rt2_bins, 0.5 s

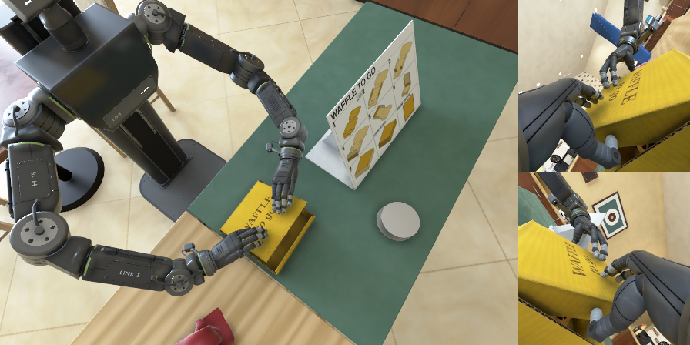R 657 -108 96, 47 55 -69, 11 74 66, 61, tips 11 9 91, 17 76 107, 3 89 105, -10 86 102, -21 72 89. L 657 30 96, 46 -55 -69, -10 74 -66, 67, tips 12 -9 91, 17 -88 105, 4 -90 106, -11 -90 102, -24 -88 86. Base. Camera 796 -167 826, -31 29 -91, 80 59 -8

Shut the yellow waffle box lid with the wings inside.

0 132 118 105 122 162 121 44 128 128 128 128 138 126 128 128 128 128 130 128 128 128 128 133 139 105 135 163 135 45 128 128 128 128 128 128 128 128 128 128 128 128 128 128 128 128 128 128
